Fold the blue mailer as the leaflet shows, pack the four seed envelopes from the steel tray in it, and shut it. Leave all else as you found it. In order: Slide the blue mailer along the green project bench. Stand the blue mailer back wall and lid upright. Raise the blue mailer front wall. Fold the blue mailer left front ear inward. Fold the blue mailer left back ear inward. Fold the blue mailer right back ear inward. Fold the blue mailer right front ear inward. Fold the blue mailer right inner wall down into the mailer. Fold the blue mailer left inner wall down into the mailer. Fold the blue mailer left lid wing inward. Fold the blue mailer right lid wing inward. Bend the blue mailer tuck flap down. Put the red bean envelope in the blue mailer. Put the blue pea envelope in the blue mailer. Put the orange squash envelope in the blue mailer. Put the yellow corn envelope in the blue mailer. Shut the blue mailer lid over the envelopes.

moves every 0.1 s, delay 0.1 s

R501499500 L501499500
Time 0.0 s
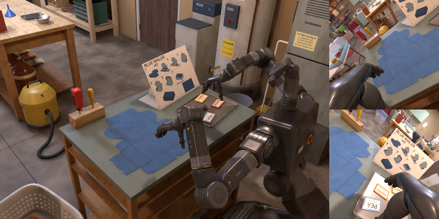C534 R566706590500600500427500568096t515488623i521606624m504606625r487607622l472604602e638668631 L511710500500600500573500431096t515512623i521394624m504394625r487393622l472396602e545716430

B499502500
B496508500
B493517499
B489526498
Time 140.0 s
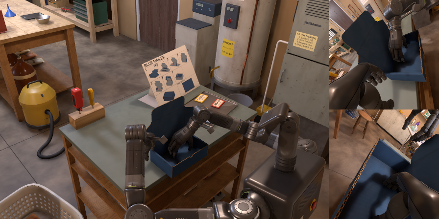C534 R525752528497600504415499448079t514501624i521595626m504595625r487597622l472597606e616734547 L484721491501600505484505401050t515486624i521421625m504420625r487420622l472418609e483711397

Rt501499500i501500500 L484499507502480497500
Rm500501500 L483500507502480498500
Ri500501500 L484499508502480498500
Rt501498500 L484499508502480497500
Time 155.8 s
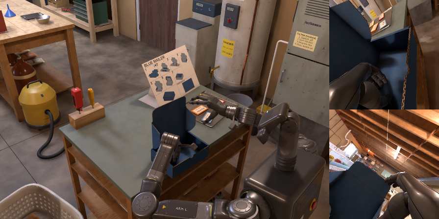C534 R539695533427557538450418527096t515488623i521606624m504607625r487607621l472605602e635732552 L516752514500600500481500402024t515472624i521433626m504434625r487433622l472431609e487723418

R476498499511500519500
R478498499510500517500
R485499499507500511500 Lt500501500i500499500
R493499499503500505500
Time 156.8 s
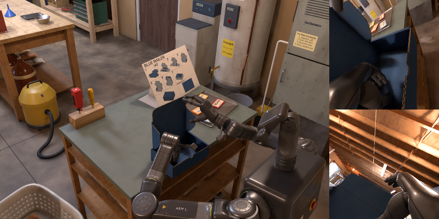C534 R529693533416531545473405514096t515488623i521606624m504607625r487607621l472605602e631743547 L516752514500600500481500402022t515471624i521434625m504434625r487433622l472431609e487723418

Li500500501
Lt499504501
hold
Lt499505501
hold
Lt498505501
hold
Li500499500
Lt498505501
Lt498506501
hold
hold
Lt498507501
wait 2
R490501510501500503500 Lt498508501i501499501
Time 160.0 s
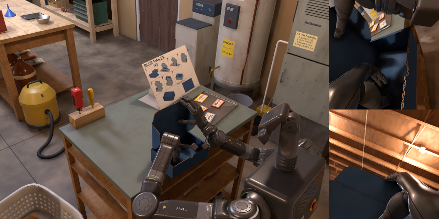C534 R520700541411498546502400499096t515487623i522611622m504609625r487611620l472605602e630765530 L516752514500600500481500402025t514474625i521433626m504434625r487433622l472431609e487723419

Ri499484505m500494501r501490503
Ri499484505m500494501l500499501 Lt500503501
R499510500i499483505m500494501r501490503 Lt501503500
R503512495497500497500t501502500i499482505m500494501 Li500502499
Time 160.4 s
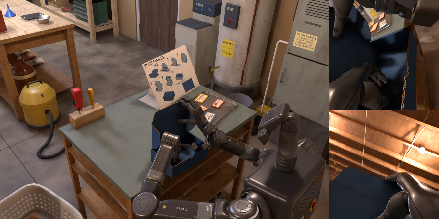C534 R520699541411497546502400498096t515487623i521610623m504608625r488610621l472604602e630765530 L516752514500600500482500402025t514473625i521432626m504434625r487433622l472431609e487723419

R506514492496500494500m500494501r500490503
R507517491495500492500t500499500i499481505m500493501r500489503l501500500
R507519491495500492500i499481505m500494501e515496507 Li500503500
R508518491495500491500t499499500l500501499
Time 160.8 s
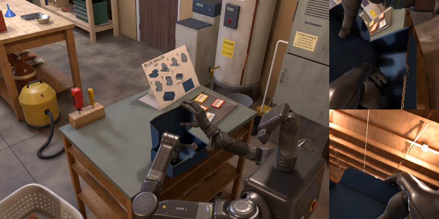C534 R524704537411506546495400503096t516488623i521603625m504602626r487601623l472603603e634764532 L516752514500600499481499402026t514474624i521432625m504434625r487433622l472431609e487723419

R509518492494500489500i499487503m500503500r500498500 Li500503500
R509519494493500487500i499490502m500505499r500505498
R509519496492501486500i499493501r500507498 Li500503500
R509517499491501484500i499496501r500507498 Lt502501500
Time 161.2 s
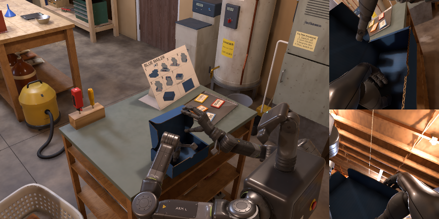C534 R528711535413522545480403510096t515488623i521597627m504605625r488603622l473601604e640760536 L516752514500600499481499402026t514474624i521433625m504434625r487433622l472431609e487723419

R508515501491500483500i500498500 Li500504500
R505515503491500483500i499498500 Lt502500501
R502513504493500486500
Lt502499501
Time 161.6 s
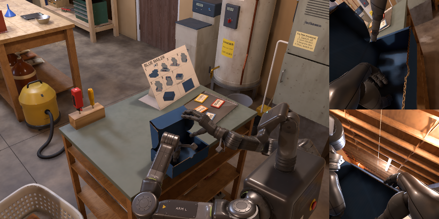C534 R530717535420544541461410520096t515488623i522601625m504606625r487607621l473601604e642754542 L516752514500600500481500402026t514474625i521433626m504434625r487433622l472431609e487723419

Ri498495501
Ri499494501 Lt502499500
Ri499493502
Ri499493502 Li500505500
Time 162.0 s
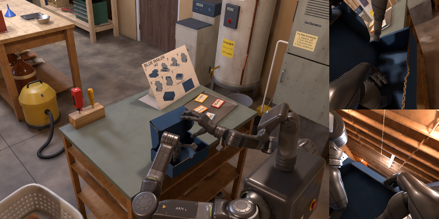C534 R530717535421546541459411521096t515488623i521600626m504607625r488607621l473601604e642753543 L516752514500600500481499402025t515474625i521433626m504434625r487433622l472431609e487723419

Ri499493502m500499501
Rm500500501 Lt503498500
R502496498498501498500i499494501e498493505 Li500504499
R508483491497501495500i499495501
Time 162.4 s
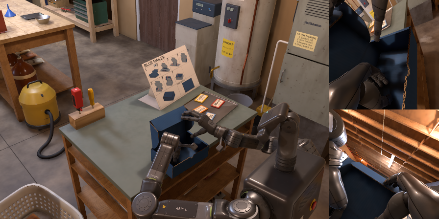C534 R531717535422547541458412521096t515488623i521598626m504607626r488607621l473601604e641752543 L516752514500600500481500402025t515474625i521434626m504434625r487433622l472431609e487723419

R514469485495500492500i499496500 Lt502497499
R516461482494500490500i499498500m500500499
R517459483493500487500i499500500 Lt502497499
R517459485492500485500i500499501e468449518 Li499504499
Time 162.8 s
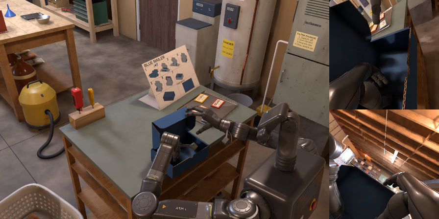C534 R538703528430561537446421528096t515488623i520596627m504606625r488607621l473601604e633740549 L516752514500600500481500402024t516473624i521434625m504434625r487433622l472431609e487723419

R521465491491500483500i501506499 L500511496t502497500
R527477502491499482500i501509498 L501508496t501497500
R534490512490499482500i501509497 L501505496
R539499521490499482500 L502502496
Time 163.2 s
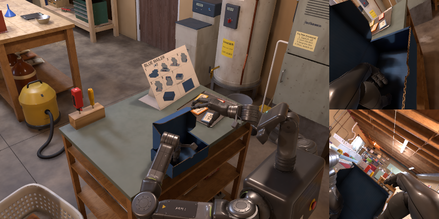C534 R547696529444577529431437535096t515488623i521603625m504607625r488607621l473601604e630724554 L516752514500600499481499402023t516472624i521433625m504434625r487433622l472431609e487723419

R542503523490498482500 L503499496498501501500
R542505524490498481500i500501500 L503496496t499501500
R542506524490498481500 L503493498t499502500
R541506524491499481500e543483501 L503490499i501498500
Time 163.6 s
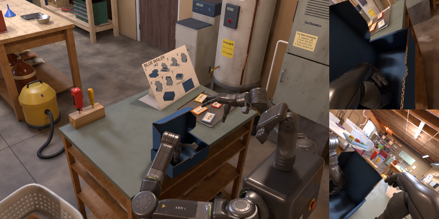C534 R563699538464592517418460540096t515488623i521606624m504607625r488607621l473601604e643719556 L517751513499600498480498402021t516472624i520437625m504434625r487433622l472431609e487722419

R536506521492499484500e540483499 L503492500501498500500t499501500i501497500
R522503512e526488499 L504495503503491500500i500497501
L504500506505484501500
R499500499500500499500 L504502508506481501500
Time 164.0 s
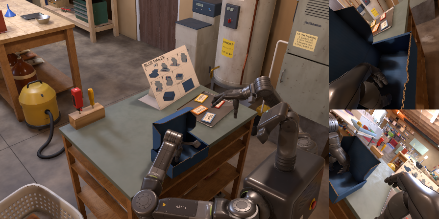C534 R573701544477597511413475542096t515488623i521606624m504607625r488607621l473601604e654715556 L518750514499600501490501400023t515472624i521434625m504434625r487433622l472431609e487722420

L503501509506481501500
L505501509506481501500
R501500499500500500500 L505501509507480501500
L505502508507480501500
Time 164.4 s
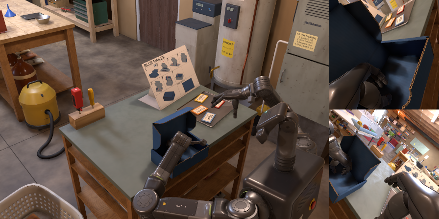C534 R573701544478597511412476542096t515488623i521606624m504607625r488607621l473601604e654715556 L520750519496600508516509402023t515472624i521434626m504434625r487433622l472431609e489724423

L505501508507480501500
L505501508506481501500e508504516
L504501509506481501500
L502501510506481502500
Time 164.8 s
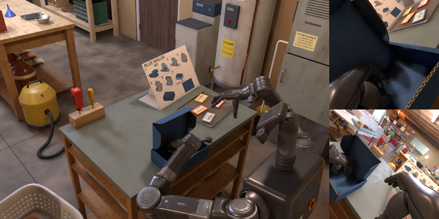C534 R573701544478597510412476542096t515488623i521606624m504607625r488607621l473601604e654715556 L521751522492599515540517410023t515472624i521434626m504434625r487433622l472431609e491726429

R500499498 L500501511506481502500
L497502512505482503500
L493501513504485502500
L489501515502490502500
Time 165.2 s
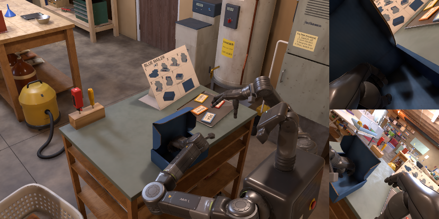C534 R573701544478597510412476542096t515488623i521606624m504607625r488607621l473601604e654715556 L520751528485597519560524424024t515473624i521434626m504434625r487433622l472431609e496728436

L487502516501495501500
L485501516
L485501516m500499501e502496504
L485501516t501502501e502495505
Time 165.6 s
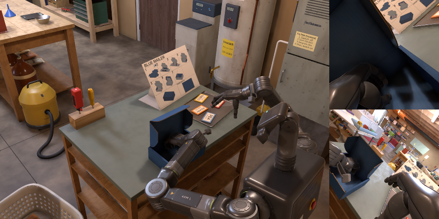C534 R573701544478597510412476542096t515488623i521606624m504607625r488607621l473601604e654715556 L515751534483597519563525427022t515471624i521434626m504434625r487433622l472431609e498727440

L485501516e502495505
L486501516t500503501
L487501514
L492501508t500504501
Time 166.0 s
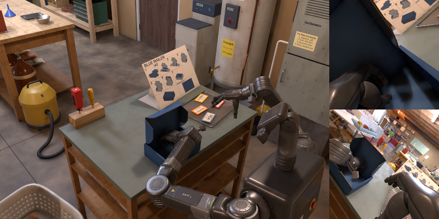C534 R573701544478597510412476542096t515488623i521606624m504607625r488607621l473601604e654715556 L509751540483597519563525427022t515471624i521434626m504434626r487433622l472431609e499726442

Lm500499500
hold
Lt500504501
R500499500t500501500i500498500m500497500r500497500l499500500 L500501498
R508504514499502499500t500502501i500499501m500498501r500495500 L505493490499503499500t500505501
R519510531498504498500t500517504i500490503m500492501 L512482481497506498500t500505500
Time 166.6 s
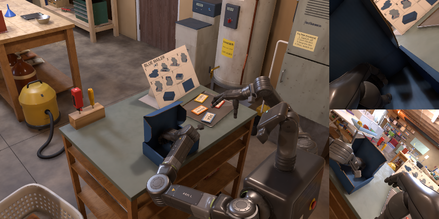C534 R573701545478597510412476542096t515489623i521604625m504605625r488605621l472600604e655715556 L509751541483597519563526427022t515471625i521434626m504434626r487433622l472431609e499725442

R527515544498505497500t500503501i500497501m500497500 L516469473496508497500
R530515547498505497500 L516462469495508497500t500498500
R530516548498506496500l500502499 L512458466495509497500t500497500e486478486
R529516547498506496500 L507458463495509497500m500501500e485476483
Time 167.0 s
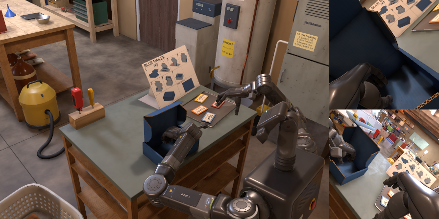C534 R583707561482598508414481548091t515494625i521597627m504601625r488602621l472599605e670718552 L515740531488598516556519420026t515475625i521434626m504433626r487433622l472431609e494720437

R528516547498506496500 L499463459496511497500
R528516547498506497500 L491471454496512497500
R528516547499506497500 L483480450497513498500
R528516547499506497500 L478485448497514499500
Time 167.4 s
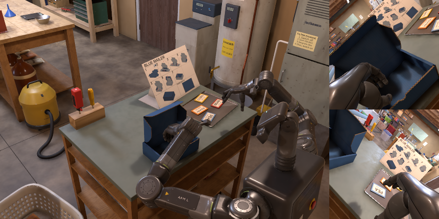C534 R594713580488599506418486555092t515492624i521597627m504602625r488602621l472601604e679718548 L514728516494599512545514412024t515473625i521434626m504434626r487433622l472431609e487715424

R529515547498505497500 L475489451498515499500
R530516548498506496500 L473490456498517500500
R529516548498506496500 L470492467499518500500
R528516548499506496500 L467493477499519501500
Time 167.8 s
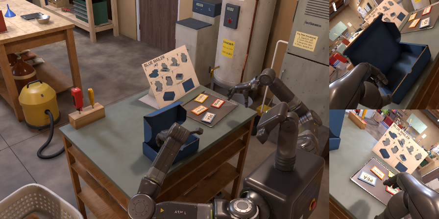C534 R605720599493600504421492561092t515492624i521597627m504602625r488602621l472601604e681718548 L505724498496599511526511404024t515473625i521434626m504434626r487433622l472431609e483716405

R528516549498506497500 L464495484500520501500
R528515547499505497500 L464495487500520501500
R520511532499504497500 L464495487500520501500
R509504514 L465495487500520502500
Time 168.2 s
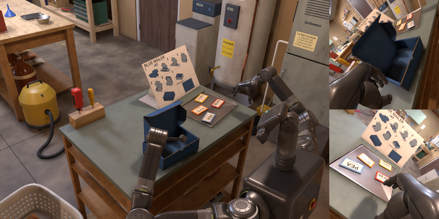C534 R615727618497600501426497567092t515492624i521597627m504602625r488602621l472601604e676718550 L492722492498599511500511401024t515473625i521434626m504434626r487433622l472431609e483716396

L464495487501521502500
R500497498 L464496487501521502500
L464496488501520502500
L466496488500520502500
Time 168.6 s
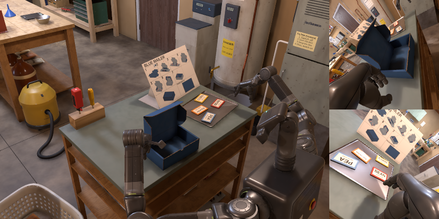C534 R617727620498600502426498568092t515492624i521597627m504602625r488602621l472601604e676718550 L478721488499599512473511404024t515473625i521434626m504434626r487433622l472431609e483716396

L476496491500514502500e499491509
L489498495500507501500
hold
hold
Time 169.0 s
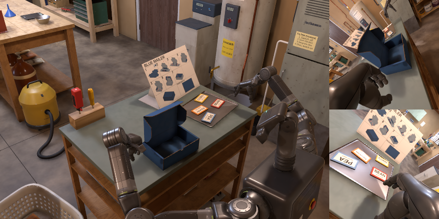C534 R617727620498600502426498568092t515492624i521597627m504602625r488602621l472601604e676718550 L471720485499599512458511410024t515473625i521434626m504434626r487433622l472431609e483714398

hold
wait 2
L500499498
L500499497
hold
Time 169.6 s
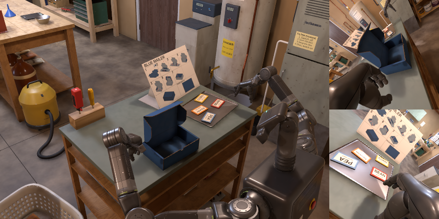C534 R617727620498600502426498568092t515492624i521597627m504602625r488602621l472601604e676718550 L471720485499599512458511410024t515473625i521434626m504434626r487433622l472431609e483714398

hold
hold
B501498503
B507488513
B517475529
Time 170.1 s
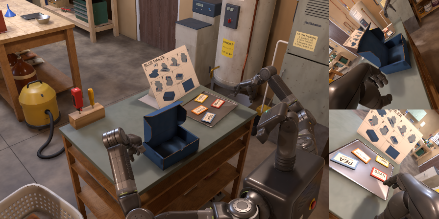C534 R615726620498600502426497567092t515492624i521597627m504602625r488602621l472601604e675718552 L470720484499599513459511409024t515473625i521434626m504434626r487433622l472431609e484714398

B526463544
B529459550
L500500504 B527461547
B520470536
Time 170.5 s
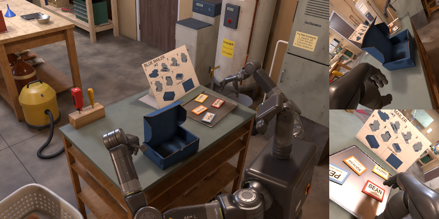C534 R590729642498600501417498556092t515492624i521597627m504602625r488602621l472601604e661718578 L467720486497599511473510404024t515473625i521434626m504434626r487433622l472431609e491714400

B510484519
hold
hold
hold
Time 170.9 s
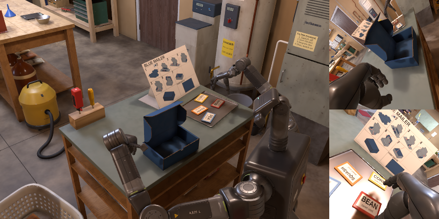C534 R587726642498600502416497554092t515492624i521597627m504602625r488602621l472601604e658718584 L466719483497599512474511404024t515473625i521434626m504434626r487433622l472431609e494714400

hold
hold
R500500501
hold
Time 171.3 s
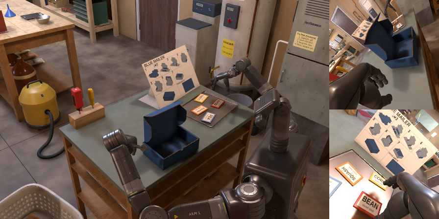C534 R587728643498600501416498554092t515492624i521597627m504602625r488602621l472601604e657718584 L466720484497599512474511404024t515473625i521434626m504434626r487433622l472431609e493714401

hold
hold
hold
R500512499
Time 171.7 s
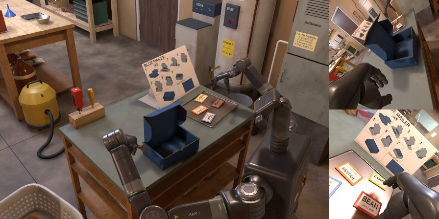C534 R587727642498600501416498554092t515492624i521597627m504602625r488602621l472601604e657718584 L466720484497599512474511404024t515473625i521434626m504434626r487433622l472431609e493714400

R499525499
R499535498
R499533498
R500522499
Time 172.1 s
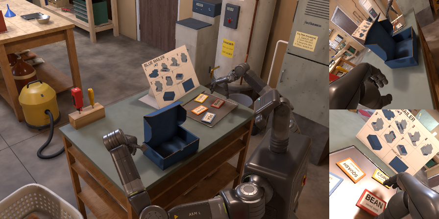C534 R586740642498600501416498554092t515492624i521597627m504602625r488602621l472601604e661721582 L466720484497599512474511404024t515473625i521434626m504434626r487433622l472431609e493714400

hold
hold
hold
R500498498
R500500498t500503500m500497500r500496500l500498501
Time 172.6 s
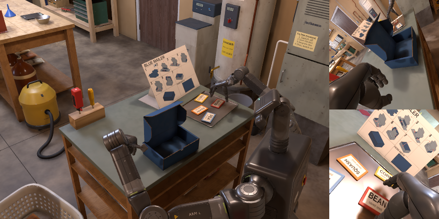C534 R586741642498600501416498554092t515492624i521597627m504602625r488602621l472601604e662722582 L466720484497599512474511404024t515473625i521434626m504434626r487433622l472431609e493714400

R500508500t500508500i500499498m500491500r500491500l500493503
R500517501t500512500i500496498m500487500r500487500l500490504
R500522502t500511500i500494499m500488500r500487500l500489503
R500521501t500511500i500492499m500488500r500487500l500488501
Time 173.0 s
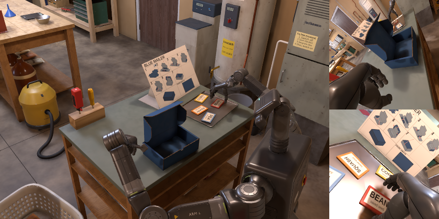C534 R586747643498600501416498554072t515504625i521593625m504589625r488589621l473587610e662724581 L466720484497599512474511404024t515473625i521434626m504434626r487433622l472431609e493714400

R500517500t500511500i500488500m500488500r500488500l499491500
R500513499t500510500i500489500m500488500r500488500
R500508499t500510500i500488500m500494500r500495500l499500499
R501506499t500501500i500501500m500500499r500501500l500500499
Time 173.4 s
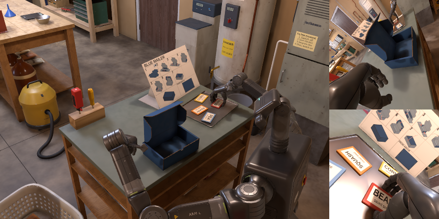C534 R586752643497600502416497554054t515511625i521580625m504580626r488577621l472579610e663725581 L466720484497599512474511404024t515473625i521434626m504434626r487433622l472431609e494714400

R501506499t500506500i500501500m500500499r500500501
Rt501510499i500498500m500498500r500499500
Rt501511499i500496500m500496500r500499500
Rt501512499i500494500m500494500l500499500
Rt501513499l500498500
Rm500494499
hold
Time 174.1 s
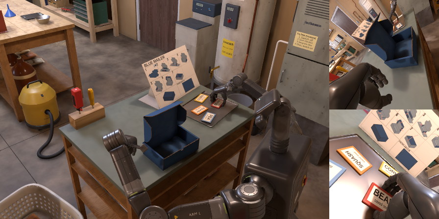C534 R586752643498600502416497554054t515511624i521580625m504580625r488578621l473577609e663725581 L466720484497599512474511404024t515473625i521434626m504434626r487433622l472431609e493714401

Ri500495499
hold
R501504499
R501500499
R501493499
R501482499
R501471499
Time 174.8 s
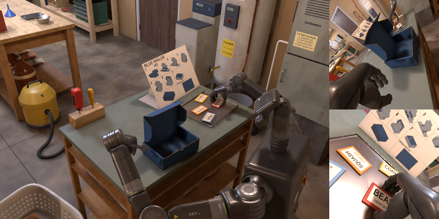C534 R586750643498600501416498554054t516511624i521580625m504580625r488578621l473577609e663725581 L466720484497599512474511404024t515473625i521434626m504434626r487433622l472431609e493714401

R501459498
R500456498
R500467498
R500485499
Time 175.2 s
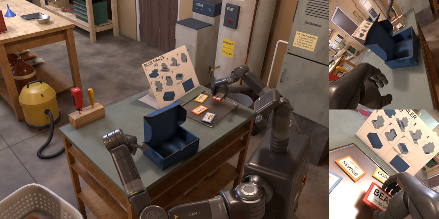C534 R586735643498600501416497554054t516511625i521580625m504580625r488578621l473577609e659721583 L466720484497599512474511404024t515473625i521434626m504434626r487433622l472431609e493714400

hold
R500498499
hold
R497497487t499513499r500499500
R491496467500502500500
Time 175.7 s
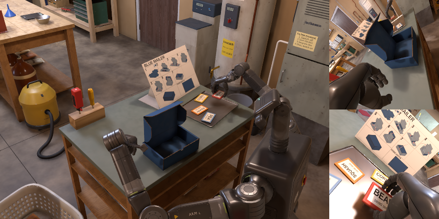C534 R586735643498600501416498554054t516511625i521580625m504580625r488578621l473577609e659721583 L466720484497599512474511404024t515473625i521434626m504434626r487433622l472431609e493714400

R486494449500504500500
R484493441500504500500
R483493440500504500500e514494496
R483493441500504500500
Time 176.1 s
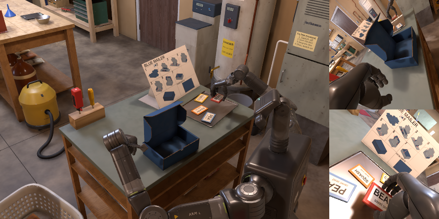C534 R581733625498600502418497557054t515512625i521580625m504580625r488578621l473577609e666720581 L466720484497599512474511404024t515473625i521434626m504434626r487433622l472431609e494714400

R483493441500504500500
R483493442499504500500
R483493441499504500500
R484493442499504500500
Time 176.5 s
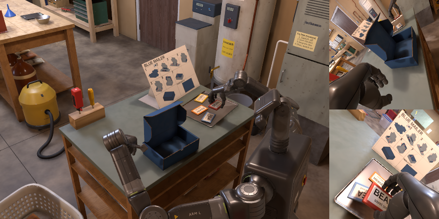C534 R575731603498600502422497562054t515512625i521580625m504580625r488578621l473577609e663720582 L466720484497599512474511404024t515473625i521434626m504434626r487433622l472431609e494714400

R484493441500504500500
R484493441500504500500
R483493442500504500500e458498509
R483493442499504500500e458485509
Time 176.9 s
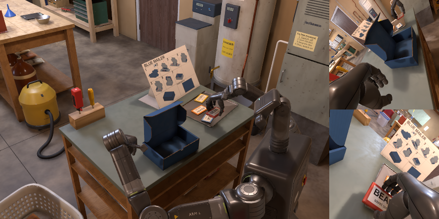C534 R569729580498600502425497566054t515512625i521580625m504580625r488578621l473577609e650723584 L466720484497599512474511404024t515473625i521434626m504434626r487433622l472431609e493714400

R484493442500504500500e456476508
R484493441500504500500e451473506 L501498499
R482494443499503500500e448468502
R479494444499503500500e444464498
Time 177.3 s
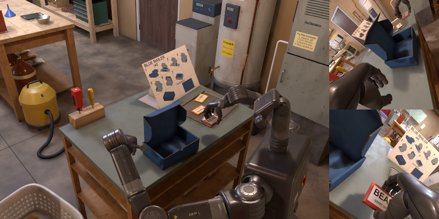C534 R563727558498600503429496570054t515512625i521580625m504580625r488578621l473577609e632713586 L466720484497599512474511404024t515473625i521434626m504434626r487433622l472431609e493714400

R473496450e442463491
R464498456500502500500e443463487
R456501463e449461483
R451501467e453459478
